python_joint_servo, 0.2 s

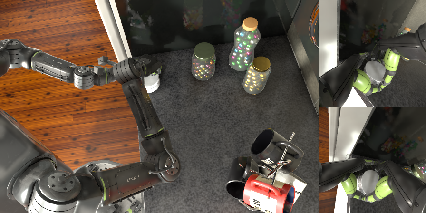R joints 45 19 -47 108 25 -93 40, 502 -50 45, 0 0 -100, 97 23 0, 52, tips 14 0 125, 15 89 125, 7 45 63, -10 43 56, -22 41 51. L joints 49 32 -81 110 -7 -46 136, 494 -46 27, 25 -81 -53, -97 -25 -7, 92, tips 16 -7 125, 26 -134 107, 6 -93 126, -9 -40 59, -21 -40 53. Torso joints 453. Camera 145 -502 942, 29 34 -90, 62 -78 -9
right.servo_j([0.783, 0.335, -0.825, 1.892, 0.429, -1.626, 0.704])
right.gripper.move(0.052)
right.move_thumb(0.014, 0.000, 0.125)
right.move_index(0.015, 0.089, 0.125)
right.move_middle(0.007, 0.045, 0.063)
right.move_ring(-0.010, 0.043, 0.056)
right.move_little(-0.022, 0.041, 0.051)
left.servo_j([0.854, 0.566, -1.414, 1.919, -0.128, -0.806, 2.365])
left.gripper.move(0.092)
left.move_thumb(0.016, -0.007, 0.125)
left.move_index(0.026, -0.134, 0.107)
left.move_middle(0.006, -0.093, 0.126)
left.move_ring(-0.009, -0.040, 0.059)
left.move_little(-0.021, -0.040, 0.053)
torso.move(0.453)

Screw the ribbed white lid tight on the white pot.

right.servo_j([0.785, 0.333, -0.825, 1.892, 0.427, -1.632, 0.709])
right.gripper.move(0.039)
right.move_thumb(0.014, -0.001, 0.125)
right.move_index(0.015, 0.090, 0.125)
right.move_ring(-0.011, 0.043, 0.056)
left.servo_j([0.852, 0.561, -1.414, 1.917, -0.130, -0.815, 2.366])
left.gripper.move(0.077)
left.move_thumb(0.015, -0.023, 0.124)
left.move_index(0.026, -0.135, 0.106)
left.move_middle(0.006, -0.079, 0.124)
left.move_ring(-0.010, -0.041, 0.060)
